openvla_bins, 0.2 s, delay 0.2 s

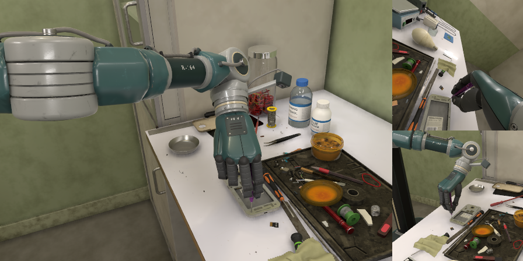R 97 105 595, 14 92 37, 0 38 -93, 0, tips 15 40 124, 25 56 126, 6 50 124, -10 41 61, -21 40 55. Camera 447, -8 -87 -49

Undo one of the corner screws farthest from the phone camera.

128 129 128 122 79 101 0 128 128 128 128 128 128 128 128 128 128 128 128 128 128 128
